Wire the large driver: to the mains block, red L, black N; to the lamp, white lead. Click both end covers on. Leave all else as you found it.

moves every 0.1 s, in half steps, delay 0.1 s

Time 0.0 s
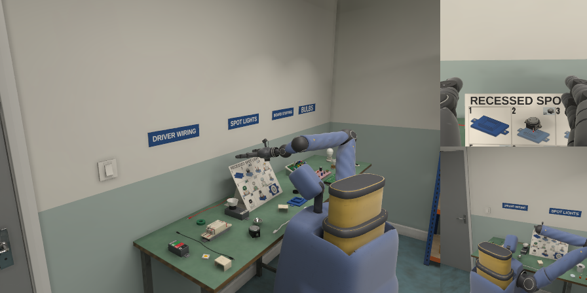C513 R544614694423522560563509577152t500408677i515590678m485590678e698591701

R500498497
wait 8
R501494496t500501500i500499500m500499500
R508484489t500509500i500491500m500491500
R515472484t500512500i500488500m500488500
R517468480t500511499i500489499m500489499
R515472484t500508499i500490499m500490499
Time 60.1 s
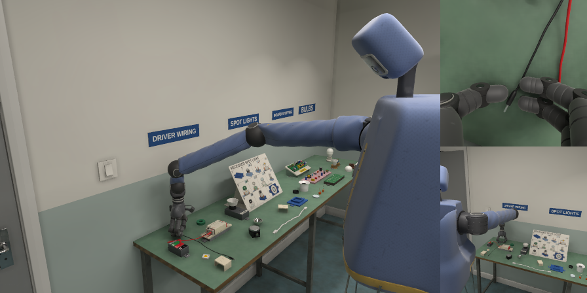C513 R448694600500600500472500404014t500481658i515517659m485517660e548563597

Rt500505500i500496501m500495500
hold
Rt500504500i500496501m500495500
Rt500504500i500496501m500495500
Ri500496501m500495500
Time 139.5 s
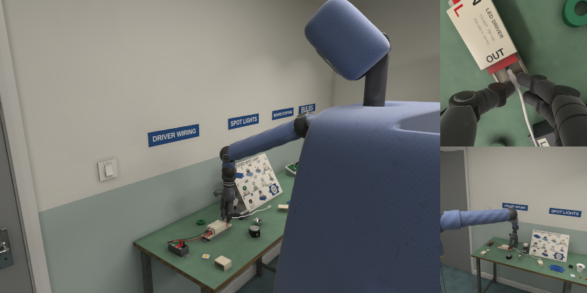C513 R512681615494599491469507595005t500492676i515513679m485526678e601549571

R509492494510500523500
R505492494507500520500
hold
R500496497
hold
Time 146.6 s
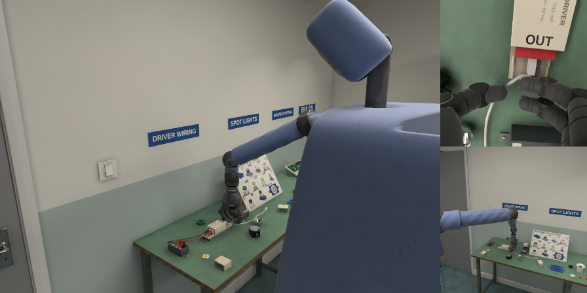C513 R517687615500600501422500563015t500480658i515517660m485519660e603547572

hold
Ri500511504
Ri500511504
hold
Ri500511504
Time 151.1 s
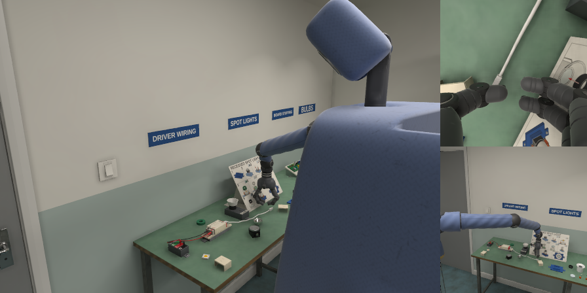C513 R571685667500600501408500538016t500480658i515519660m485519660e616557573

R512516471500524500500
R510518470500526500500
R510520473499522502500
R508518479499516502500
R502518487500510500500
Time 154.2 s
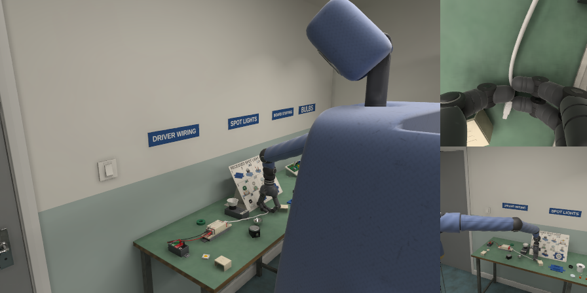C513 R573694660500600500419499559000t500489658i515507660m485508659e625562573

R491432486507514510500t500518488i500484491m500486492e564464498
R489420482513524520500t500515491i500487493m500489494e600454493
R484426478517534528500t500511493i500489494m500491495e621470486
R478434479518538533500t500512493
R469440482517536538500t500514490i500487492m500488493
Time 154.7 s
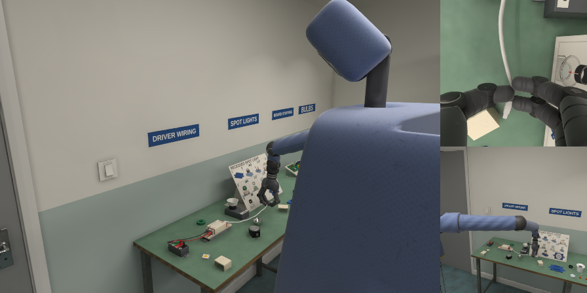C513 R571681657488599510432484571000t500489659i515507660m485508660e648553571

R463444482514536541500t500516489i500486491m500487492
R460442483512536541500t500518487i500484490m500485491
R460444480513536540500t500520486i500482489m500484490
R460446480514536541500t500521485i500482488m500483489
R457452480512534544500e562520471
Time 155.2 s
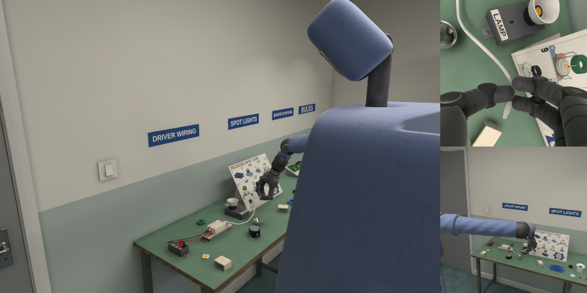C513 R561666654463588531469457585000t500490658i515506660m485508660e675555564

R453460480511532546500i500481488m500483489e548520476
R446474479508528546500
R440484480506526549500
R436490482504524551500
R434496481504522551500
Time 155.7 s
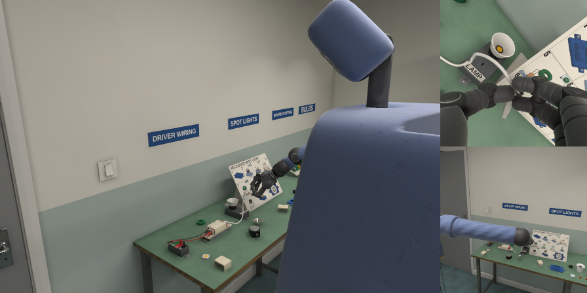C513 R548656649444566551514447584000t500490658i515506660m485508660e687561558

R439504482504522551500
R444514485505520554500e473566502
R455536494504518555500e459578504
R467554500503514552500
R480562503502512547500
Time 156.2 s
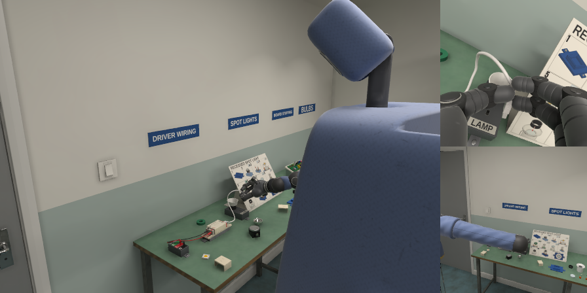C513 R532659647432536564551462577000t500490658i515506660m485508660e683575558

R489554504502508537500
R496532499503504522500
R498510496503502510500t500520486i500482489
Rt500518487i500484490m500485490
R500498497t500515490i500487492m500488493
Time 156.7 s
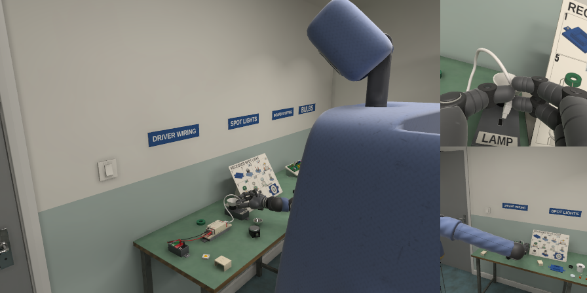C513 R529669648429517568564477573000t500490658i515506660m485508660e675591557

Rt500511493i500489494m500490495
Rt500510494i500491495m500492495
R500496500
R500494500m500491495
R500494500
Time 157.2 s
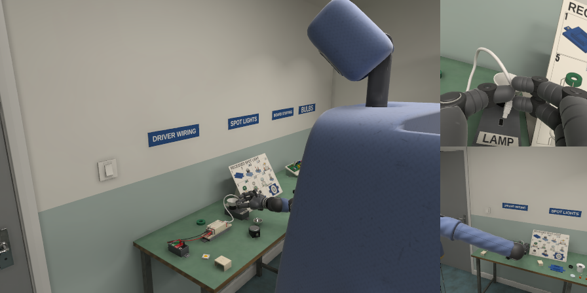C513 R529669648429517568564477573000t500490659i515506661m485508660e675592557

hold
hold
hold
R497512498501498498500
R494526495502494497500e479514504
R492528497502494497500e479512504
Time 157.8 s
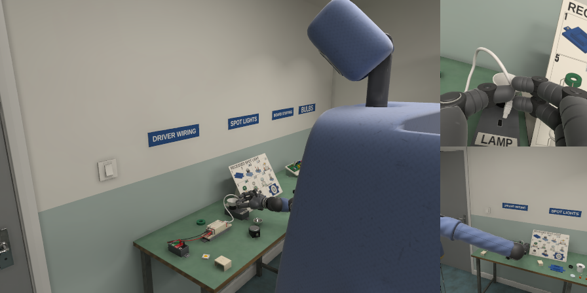C513 R529670648429517568564477573000t500490659i515506661m485508660e674592557

R493514500
R498506499501500498500
hold
R501496496
hold
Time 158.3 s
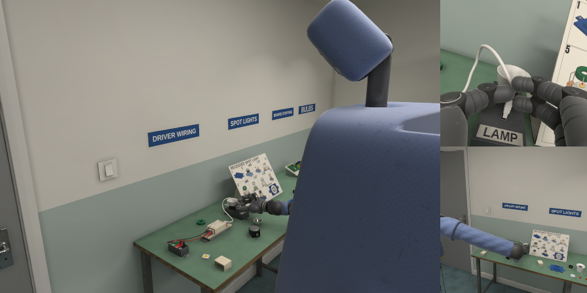C513 R528675649427518566562475574000t500490659i515506661m485508660e672593557

hold
hold
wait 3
R498498499
R496500499
R496502499
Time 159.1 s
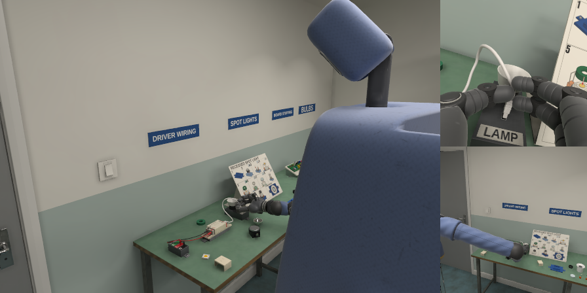C513 R528675649427518566562474574000t500490659i515506661m485508661e672594557

R498502499
R501502498
R501502496
R501502496t500512492i500490494m500490494
Rt500514491i500488493m500488493
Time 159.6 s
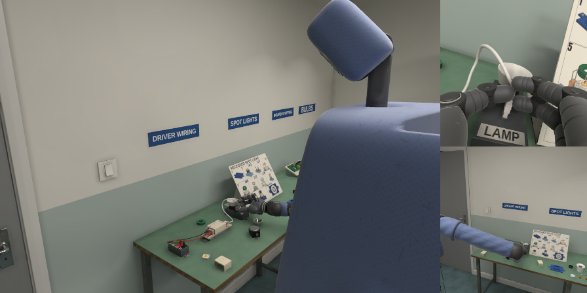C513 R527676649427518566562475574000t500490659i515506661m485508661e671595557

Rt500516489i500486491m500486491
Rt500518487i500484490m500485490
R501502496t500520485i500482488m500482489
R503504492t500521484i500481487m500482488
R507506490
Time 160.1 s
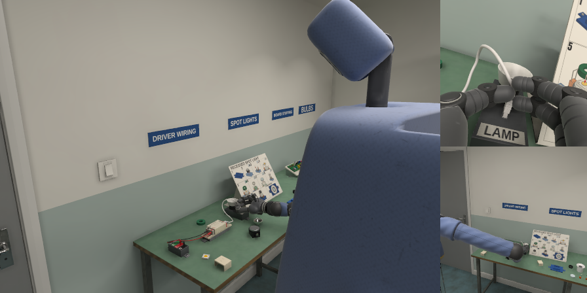C513 R528676649427518566562475574000t500490659i515506661m485508660e671595557

R508508489
R507510490
R504514491m500481488
R503514492
R503516492
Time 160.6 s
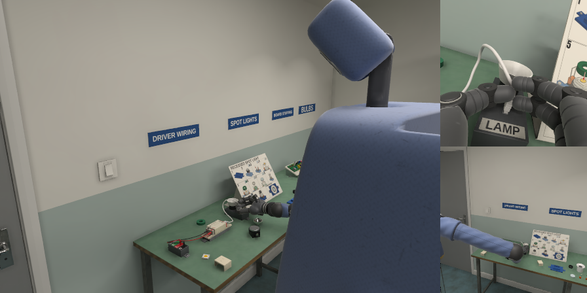C513 R529677648427517566562475574000t500490659i515507661m485508661e671595557

R503518492
R503518492
hold
hold
hold
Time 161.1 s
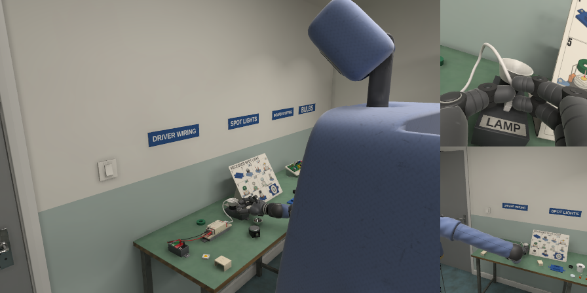C513 R529678648427517566562475574000t500490659i515507660m485508661e671596557

hold
R502500494t500517490i500486493m500486492
R501492496t500496507i500507508m500506507
R500490497t500470517i500528514m500529515
R502490497t500461516i500538514m500539515
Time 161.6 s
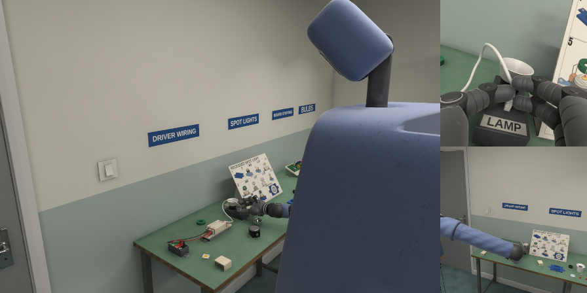C513 R529678647427518566562475574000t500489662i515508664m485510664e672596557

R514490485t500458511i500535510m500534510e508492499
R526486472t500481503i500521505e524486495
R532482467t500495500i500509502m500506501e532486491
R527480470500500497500t500503499e530484493
R519470484497500478500
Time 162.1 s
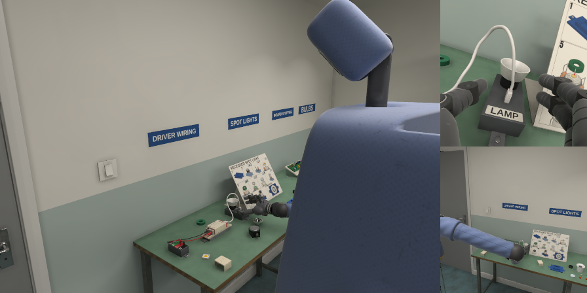C513 R535675643428518567562474574077t500449677i515548678m485548678e677592556

R512458497494500458500t500501500
R512448504491500448500
R512450504491500446500
R518456506490498443500e494430518
R529468512491496438500e482436521
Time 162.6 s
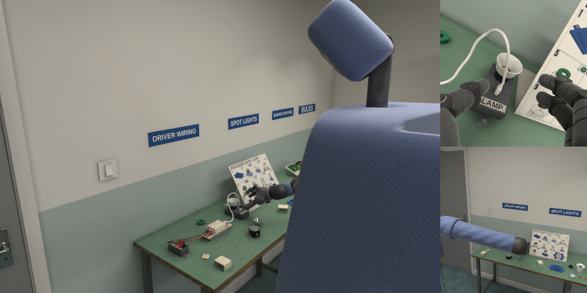C513 R539666642441547565548456576075t500450677i515548678m485548678e685576557

R542476517494494435500e466444525
R562484524501486428500
R580490533506476422500
R595492536510466423500
R600494537511456426500e491460508
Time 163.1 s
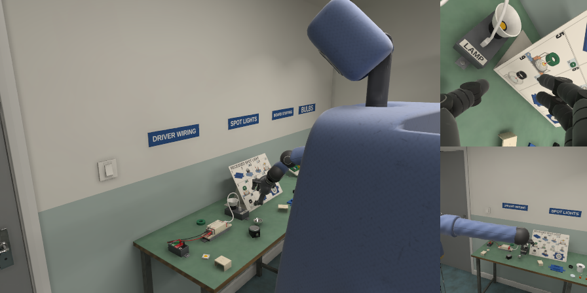C513 R556663649471573561502436577075t500450677i515548678m485548678e680562561

R604496538508446433500
R603492540500440440500
R606494539494434445500
R594498538484434451500e498474503
R578506533471440458500e460472520
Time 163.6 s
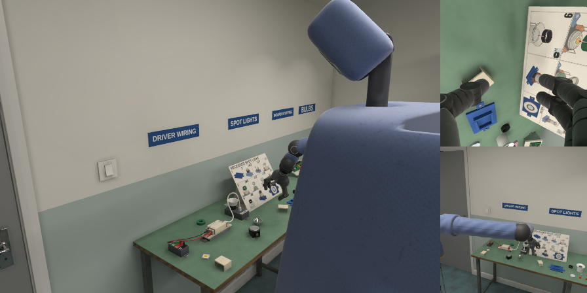C513 R584663660483584551431453555075t500450677i515548678m485548678e684553560

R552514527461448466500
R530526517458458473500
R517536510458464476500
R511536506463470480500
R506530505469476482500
